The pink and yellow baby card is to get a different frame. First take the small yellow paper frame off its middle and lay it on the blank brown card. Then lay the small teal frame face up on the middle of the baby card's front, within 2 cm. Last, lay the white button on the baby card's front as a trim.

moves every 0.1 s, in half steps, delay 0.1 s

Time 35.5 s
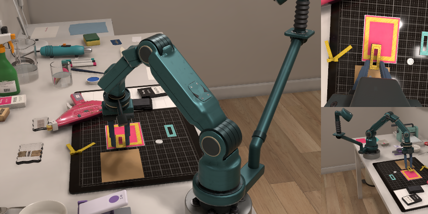C527 R467666518496597524599500513028

R510500390497494499500
R508510413
R505518439
R503518467
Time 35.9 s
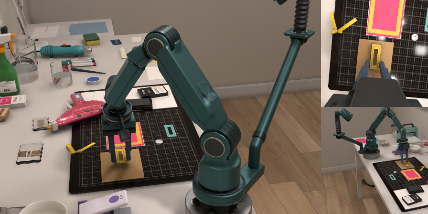C527 R469666499496597524599500517028

hold
hold
R499500498
hold
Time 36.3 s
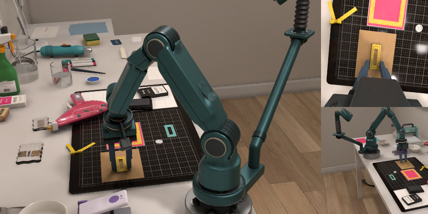C527 R469668495496597523599500517028

hold
R500502500
R501504502
R501506502
hold
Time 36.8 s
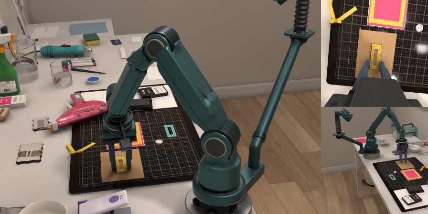C527 R469668495496597523599500517028

R500506500
R500500500
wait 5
R500500500500500500510
hold
